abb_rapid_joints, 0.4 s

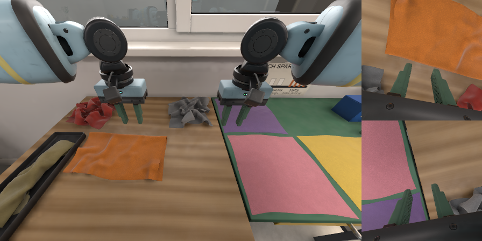R joints 150 35 -100 100 109 -90 64, 525 -154 895, 0 1 -100, 1 100 1, 35. L joints 150 32 -100 96 109 -91 62, 535 148 894, 0 1 -100, 1 100 1, 35. Torso joints 243. Base. Head 0 42. Camera 247 0 1149, 74 0 -67, 0 -100 0
T_ROB_R: MoveAbsJ [150.1,34.7,-99.6,99.5,109.3,-90.4,64.2], vmax, fine, tool0;
T_ROB_R: g_MoveTo 35.0;
T_ROB_L: MoveAbsJ [150.0,32.3,-100.4,96.3,109.3,-90.7,62.0], vmax, fine, tool0;
T_ROB_L: g_MoveTo 35.4;
Set_torso [242.8];
Set_base [0.0,0.0,0.0];
Set_head [-0.1,42.0];

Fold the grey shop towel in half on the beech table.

T_ROB_R: MoveAbsJ [147.9,31.8,-99.7,93.1,107.8,-90.3,60.8], vmax, fine, tool0;
T_ROB_R: g_MoveTo 21.0;
T_ROB_L: MoveAbsJ [147.6,25.3,-99.9,88.8,108.4,-90.2,61.5], vmax, fine, tool0;
T_ROB_L: g_MoveTo 21.4;
